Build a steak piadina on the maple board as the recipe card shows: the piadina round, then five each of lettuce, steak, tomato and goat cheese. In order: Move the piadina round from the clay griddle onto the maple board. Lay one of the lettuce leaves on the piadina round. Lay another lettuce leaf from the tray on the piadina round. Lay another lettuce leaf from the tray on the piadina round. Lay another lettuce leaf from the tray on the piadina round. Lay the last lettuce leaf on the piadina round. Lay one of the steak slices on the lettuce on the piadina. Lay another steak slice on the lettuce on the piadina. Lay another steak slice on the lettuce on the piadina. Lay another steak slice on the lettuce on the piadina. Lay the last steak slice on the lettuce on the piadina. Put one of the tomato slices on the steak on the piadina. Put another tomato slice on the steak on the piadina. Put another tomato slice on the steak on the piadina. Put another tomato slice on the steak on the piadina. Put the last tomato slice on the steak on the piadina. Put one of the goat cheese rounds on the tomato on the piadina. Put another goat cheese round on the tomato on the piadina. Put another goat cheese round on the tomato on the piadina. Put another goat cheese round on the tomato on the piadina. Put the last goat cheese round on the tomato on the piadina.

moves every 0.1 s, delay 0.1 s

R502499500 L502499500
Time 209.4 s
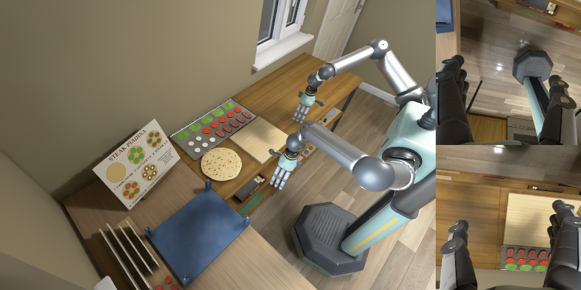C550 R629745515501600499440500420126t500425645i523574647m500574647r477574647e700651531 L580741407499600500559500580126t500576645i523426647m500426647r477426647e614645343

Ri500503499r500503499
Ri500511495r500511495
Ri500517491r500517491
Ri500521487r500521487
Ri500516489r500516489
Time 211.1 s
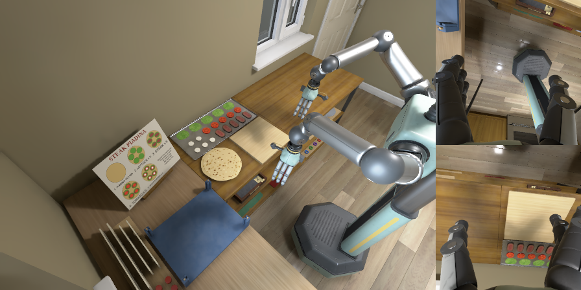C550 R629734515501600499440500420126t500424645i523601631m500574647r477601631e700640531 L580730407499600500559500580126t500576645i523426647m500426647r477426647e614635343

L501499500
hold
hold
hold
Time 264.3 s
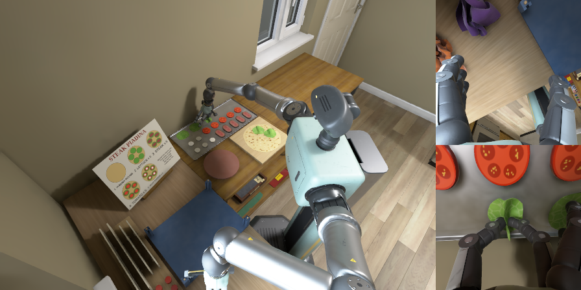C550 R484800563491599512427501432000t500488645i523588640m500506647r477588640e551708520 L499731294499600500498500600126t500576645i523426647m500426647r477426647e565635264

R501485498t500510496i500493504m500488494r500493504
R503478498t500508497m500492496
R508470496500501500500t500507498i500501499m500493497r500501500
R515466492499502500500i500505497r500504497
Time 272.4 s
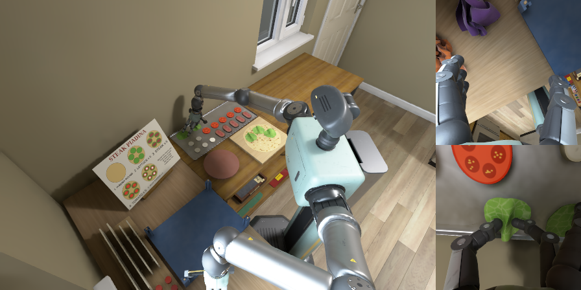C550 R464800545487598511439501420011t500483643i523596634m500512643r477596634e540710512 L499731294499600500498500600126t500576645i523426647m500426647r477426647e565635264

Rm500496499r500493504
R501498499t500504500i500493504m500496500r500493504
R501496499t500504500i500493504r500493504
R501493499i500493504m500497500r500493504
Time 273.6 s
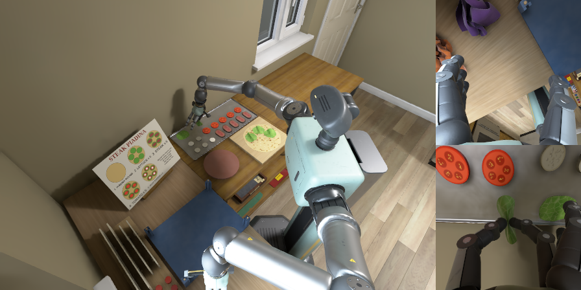C550 R472783542487599511434499425001t500489643i523586641m500508645r477586641e550704521 L499730294499600500498500600126t500576645i523426647m500426647r477426647e565635264

R553497483497512499500t500504499i500495503m500494498r500495503e543484520
R552500483497512499500t500505498i500494503m500493497r500495503e542483516
R551500484497512499500t500506498i500495503m500492497r500495503
R552500484496512499500i500496502r500496502
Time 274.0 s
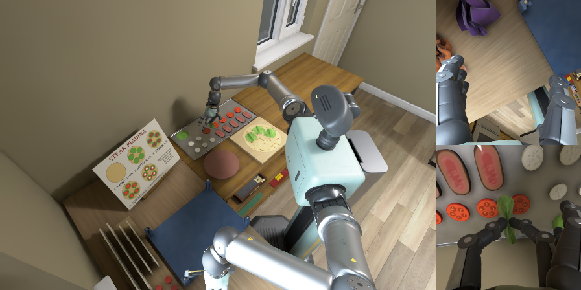C550 R494781535490599510422498438000t500490643i523581643m500508645r477582643e571695530 L499730294499600500498500600126t500576645i523426647m500426647r477426647e565634264

R552500484496512499500
R552500484497512499500r500498501
R552500483497512499500t500506498m500491496
R551499483497512499500t500505498i500499500m500492497
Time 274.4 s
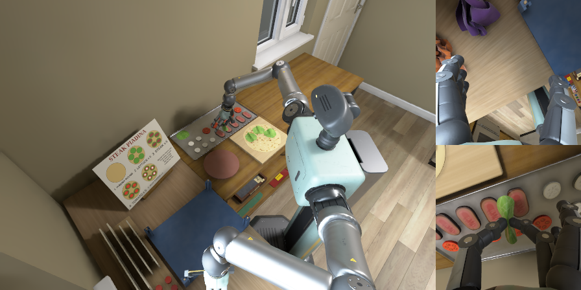C550 R517781528492599507411497454000t500490644i523579645m500508645r477579645e587682533 L499730294499600500498500600126t500576645i523426647m500426647r477426647e565634264

R551499484497512499500m500494498r500499500
R552500484497512499500t500504499m500495498
R552500485498511499500t500503499i500502499m500496498r500502499
R551499485498511499500t500502499i500504499m500497499r500504498e528476490
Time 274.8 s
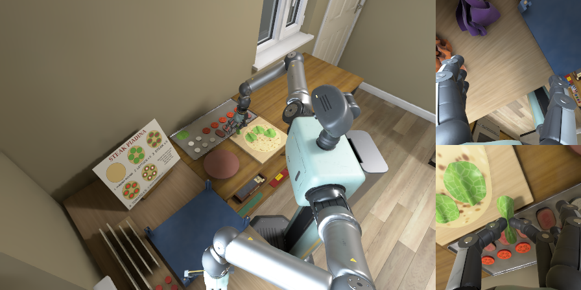C550 R537781521495600505405497469000t500490644i523578645m500508645r477577645e601668532 L499730294499600500498500600126t500576645i523426647m500426647r477426647e565634264

R551499484498512499500i500505498r500506497
R550500484498512499500i500506497r500506497
R551500484498512498500i500505497m500497499r500506497
R551500484497512498500i500504497
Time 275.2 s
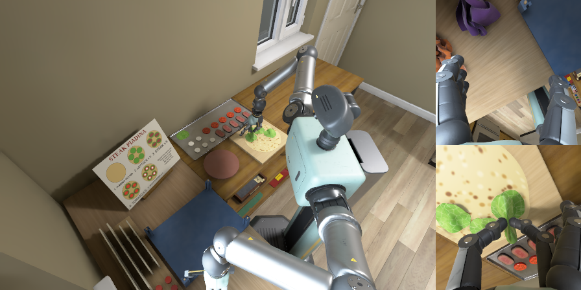C550 R562781514497600503401498489001t500490644i523584642m500508645r477584642e613657526 L499730294499600500498500600126t500576645i523426647m500426647r477426647e565634264

R551501485498512499500t500502500i500503498r500503498e526482483
R549507485498511499500e522489486
R544515486498510499500e514498492
R531523491499507499500i500501500e504509502
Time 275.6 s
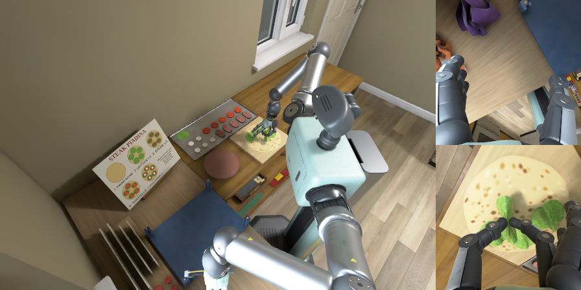C550 R584784507500600501400500507001t500490644i523587640m500508645r477587640e624649519 L499730294499600500498500600126t500576645i523426647m500426647r477426647e564634264

R516528495499503499500r500501500
R506524498m500496499
R502517500500501500500
R501508500
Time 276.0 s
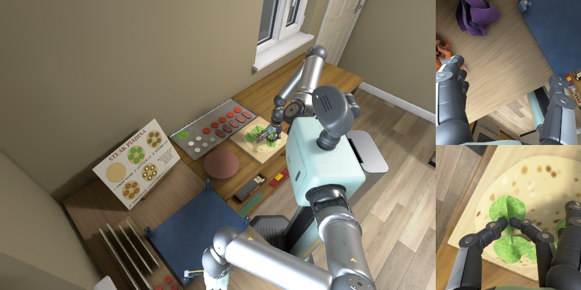C550 R590794505501600500401501512001t500490644i523588640m500508646r477588640e623655522 L499730294499600500498500600126t500576645i523426647m500426647r477426647e564634264

Rt500503499
Rt500504498i500499500m500495498r500499500
R501501500t500503499
R501501500t500504498i500498501m500494498r500498501
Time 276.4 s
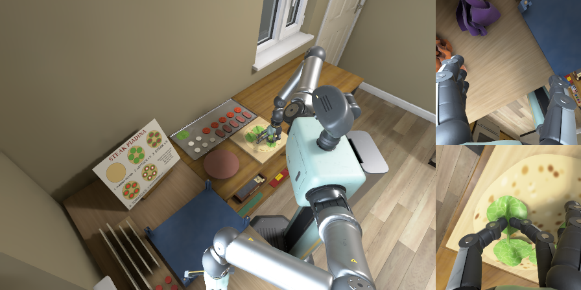C550 R590795505501600500401501513000t500490644i523587640m500508645r477587640e622657523 L499731294499600500498500600126t500576645i523426647m500426647r477426647e564634264

Rt500505498i500497502m500493497r500497502
R501500500t500506498i500495503m500492497r500495503
Ri500494503r500494503
hold
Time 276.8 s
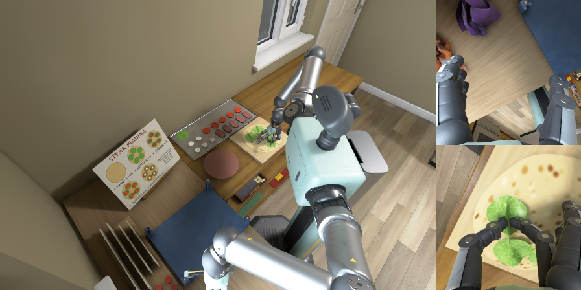C550 R590795505501600500401501513000t500490644i523583642m500508645r477584642e622657523 L499731294499600500498500600126t500576645i523426647m500426647r477426647e564634264

Ri500496502r500496502
Rr500497501
R501500500500499500500t500504498i500501500m500494497r500501500
R501501500500497500500t500496499i500511494m500502499r500511494
R501501500500496500500t500488500i500520488m500511501r500519489
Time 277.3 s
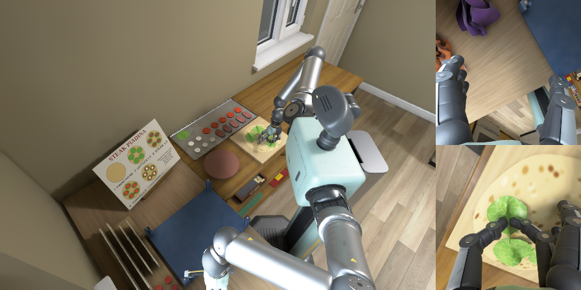C550 R590795505501600500401501512000t500490644i523579644m500508645r477579644e622657523 L499731294499600500498500600126t500576645i523426647m500426647r477426647e564634264

R501501500500496500500t500486501i500518488m500514502r500518487
R501500500500497500500t500486501m500513502
R501500500500497500500t500487501i500504496m500510501
R501500500500496500500t500490501i500504496m500508501r500505495
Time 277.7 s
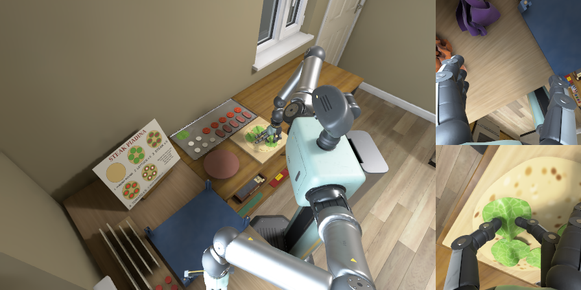C550 R590795505501600500400501506023t500479644i523598633m500519646r477597634e622657523 L499731294499600500498500600126t500576645i523426647m500426647r477426647e564634264

R501499500500496500500t500492501m500507501
R501499500500496500500t500495501i500504496
R500498500500496500500t500499500i500505496m500500501r500505496
R500496499500497500500t500502500i500504496m500498500
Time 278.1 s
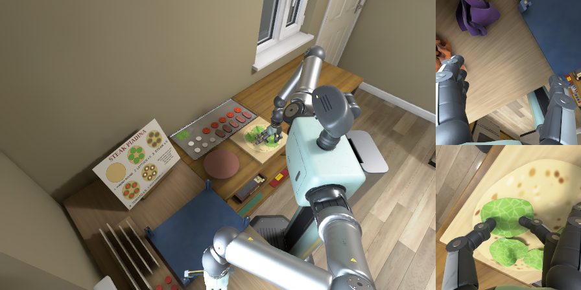C550 R590795505501600500400501500036t500471645i523597634m500524646r477598634e621656523 L499731294499600500498500600126t500576645i523426647m500426647r477426647e564634264

R501494499501497500500t500503500i500503497r500503497
R500489500r500501499
R497483500500499500500t500501500i500504496r500502498
R487482502500497501500t500501500
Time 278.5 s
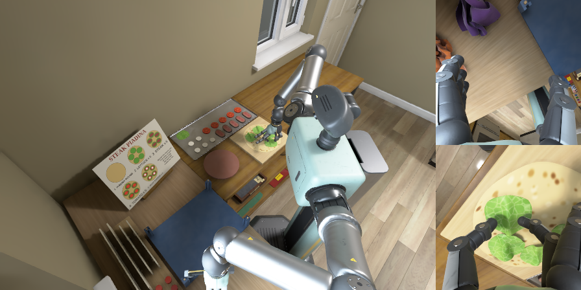C550 R590791505501600501400501496031t500473645i523597634m500522646r477599633e622654522 L499730294499600500498500600126t500576645i523426647m500426647r477426647e564634264

R473485504501494502500i500505496m500499500r500503497
R461490505501492502500t500501500i500505495m500500501r500503497
R453495506501490502500t500501500i500504496m500499500e482517514
R449498508502489502500t500502500i500504496m500501500r500503498e478523516
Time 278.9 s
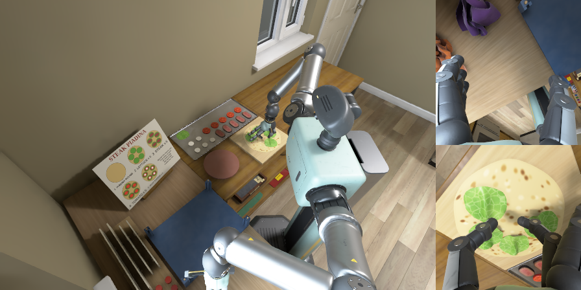C550 R576786507498600501401499487030t500474645i523599632m500522647r477599633e620652522 L499731294499600500498500600126t500576645i523426647m500426647r477426647e564634264

R448499508502489503500i500502498e476525515
R449499507502490503500m500501500r500504496
R449499506502490502500r500502498
R449499506503489502500i500502498
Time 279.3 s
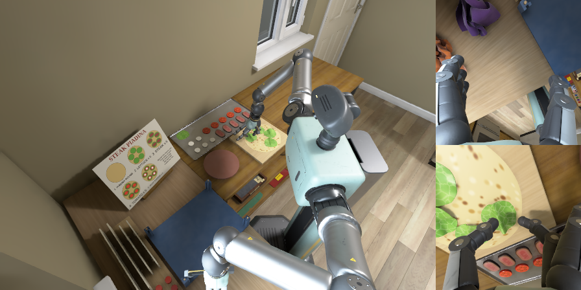C550 R553786510494600503405496470029t500476645i523598633m500523647r477602630e610663529 L499730294499600500498500600126t500576645i523426647m500426647r477426647e565634264

R449499507503489503500
R450499507503490502500
R450499506503490502500i500503498
R449499506503489502500
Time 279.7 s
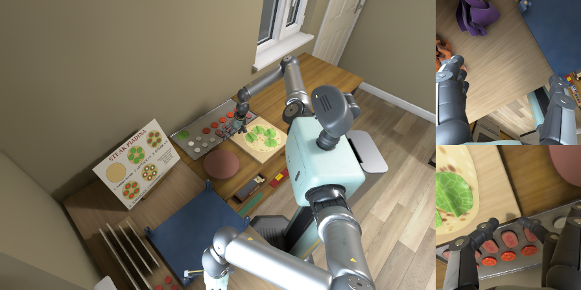C550 R530786513491599506411494455029t500476645i523596635m500523647r477602629e597674533 L499730294499600500498500600126t500576645i523426647m500426647r477426647e565634264

R449499507503489502500i500504497
R449499507503490503500i500505496
R449499507503490503500
R449499506503489502500
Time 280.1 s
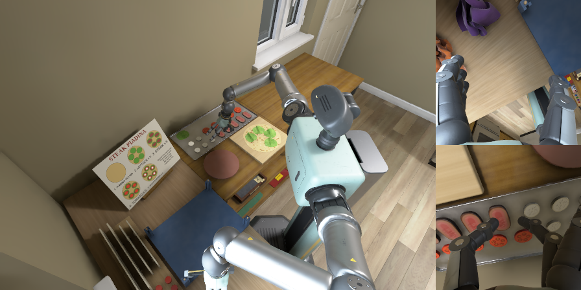C550 R507786517486599508420493441029t500476645i523601631m500523647r477602629e583687533 L499731294499600500498500600126t500576645i523426647m500426647r477426647e565634264

R449498506504489502500
R449498506504490502500e462520488
R450499506504490502500
R449498507504490502500
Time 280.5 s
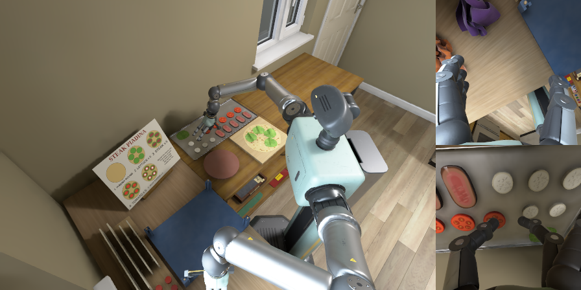C550 R483786520483598510430495428029t500476645i523603629m500523647r477602629e568698529 L499731294499600500498500600126t500576645i523426647m500426647r477426647e565635264

R451499506504490502500
R450499506504489502500
R449500506504489502500
R453503506505491502500
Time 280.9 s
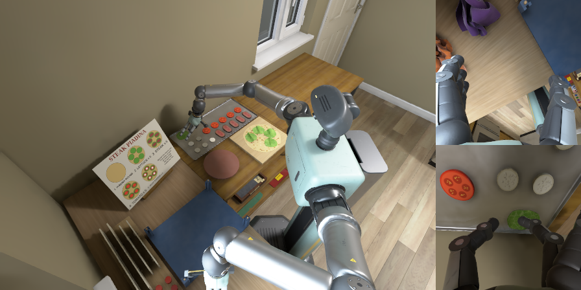C550 R461786523479597511443497418029t500476645i523603629m500523647r477602629e550703521 L499730294499600500498500600126t500576645i523426647m500426647r477426647e565635264

R458509506504492502500
R469515504503494502500
R485519502502497501500
R496515502502499501500
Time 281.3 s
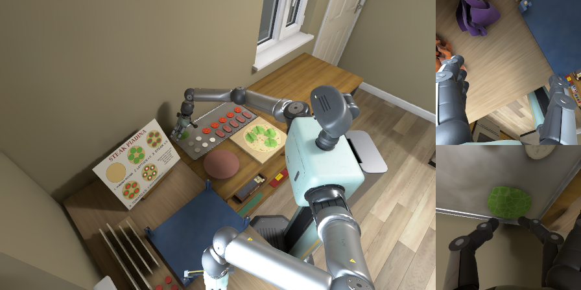C550 R444791525476596513453500412029t500476645i523603629m500523647r477602629e534705508 L499731294499600500498500600126t500576645i523426647m500426647r477426647e565635264

R501507501
R502501500500500501500
hold
hold
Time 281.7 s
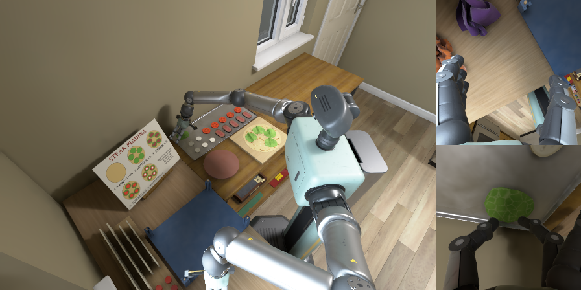C550 R444795526475596514453501412029t500476645i523603629m500523647r477602629e532707506 L499730294499600500498500600126t500576645i523426647m500426647r477426647e565635264

hold
R501506498500500499500
R501513497
R501514497
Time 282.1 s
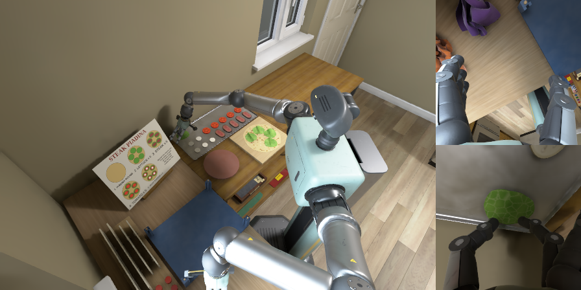C550 R443797526476596514453501412029t500476645i523603629m500523647r477602629e532708505 L499730294499600500498500600126t500576645i523426647m500426647r477426647e565635264

R502511499500500500500
R502506499
hold
hold
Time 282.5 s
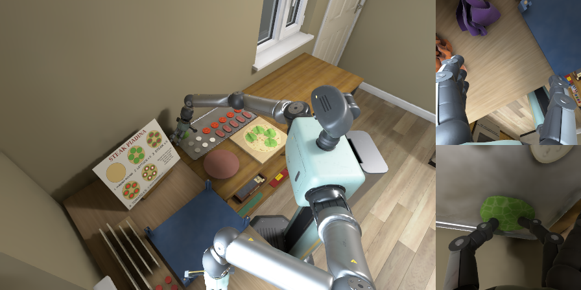C550 R443800525476596514453501412029t500476645i523603629m500522646r477602629e531709503 L499730294499600500498500600126t500576645i523426647m500426647r477426647e565634264

hold
Rt500503500m500498500
Rt500505500m500496500
hold
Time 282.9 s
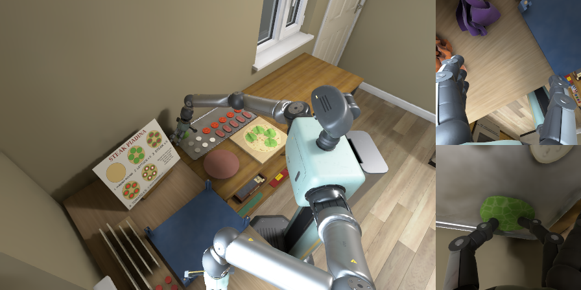C550 R443800525476596514453501412028t500476645i523603629m500522646r477602629e530709503 L499731294499600500498500600126t500576645i523426647m500426647r477426647e565635264

Rt500505500
Rt500505500m500496501
Rt500505500
Rt500505500m500496501
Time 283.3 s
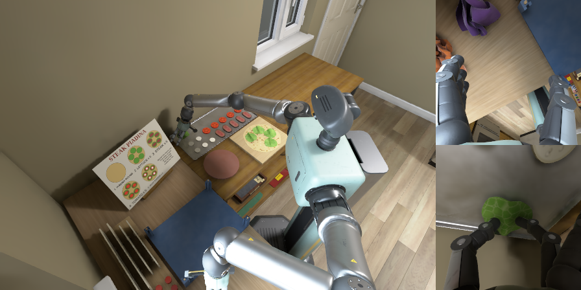C550 R443800525476596514453502412021t500478645i523603629m500518646r477602629e530709503 L499731294499600500498500600126t500576645i523426647m500426647r477426647e565635264

Rt500506500m500495500
Rt500506500m500495500
R502504500t500506500m500495500
Rt500506500m500495500
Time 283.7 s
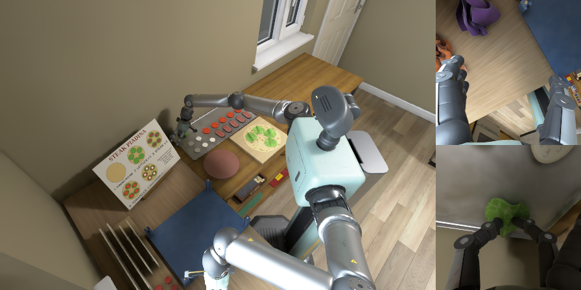C550 R443800525476596514453502412013t500483645i523603629m500513647r477602629e530709503 L499731294499600500498500600126t500576645i523426647m500426647r477426647e565635264

Rt500506500m500495500
Rt500506500m500494500
Rt500507499m500494499
Rt500507499m500493499
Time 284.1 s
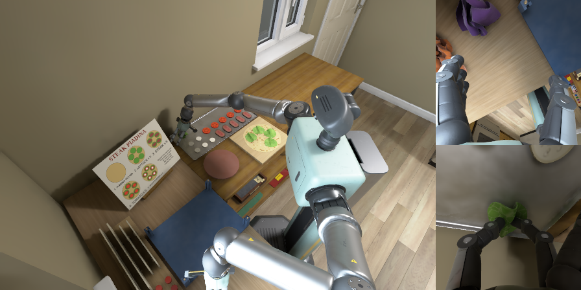C550 R443800525476596514453502412005t500486646i523603629m500509647r477602629e530709503 L499731294499600500498500600126t500576645i523426647m500426647r477426647e565635264

Rt500507499m500493499
Rm500498499
Rt500504498i500499501m500494497
Rt500508497i500497503m500489495r500496503
Rt500510495i500494505m500483492r500494505
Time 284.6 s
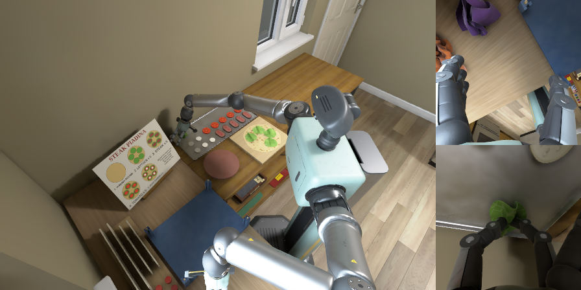C550 R443800525476596514453501412001t500489645i523602629m500508647r477602629e530709503 L499731294499600500498500600126t500576645i523426647m500426647r477426647e565635264

Ri500493506m500484493r500494505
R502504499i500493505r500494505
R502502499i500494505r500494505
R502501499i500493505r500493505
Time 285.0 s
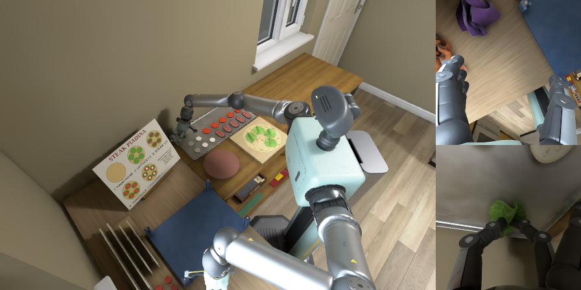C550 R443800525476596514453501412000t500489645i523595635m500507647r477595635e530709503 L499731294499600500498500600126t500576645i523426647m500426647r477426647e565635264

R502498500r500493504
R502494500i500493505r500494504
R502489500r500493504
R502483500r500493504
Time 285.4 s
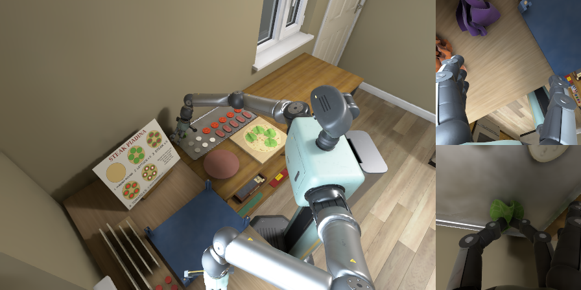C550 R443798525477596514453501412000t500489645i523590639m500507647r477587641e531709504 L499731294499600500498500600126t500576645i523426647m500426647r477426647e565635264

R505476499499501500500t500508497i500499501m500489495r500496502
R510469498t500506498i500502498m500492497
R521468496499503499500i500504497r500502499
R535473494498506499500i500505497m500491497r500503498
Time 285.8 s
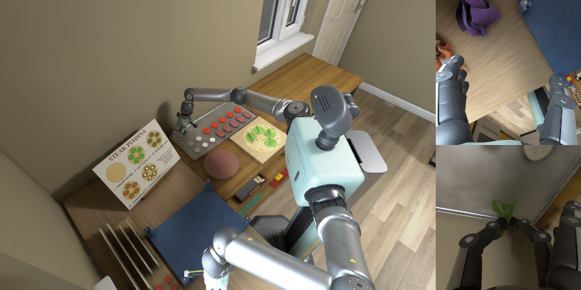C550 R446787525477596513452500412000t500489645i523588641m500507647r477582643e534705508 L499731294499600500498500600126t500576645i523426647m500426647r477426647e565635264

R546483492497508499500t500507497m500490496
R551492491496510498500t500508497i500503498m500488495r500499500e535493525
R552498490496510497500t500509496i500499500m500487494r500497502e534488522
R553501489496510497500t500510496i500498501m500486494r500495502e535486520
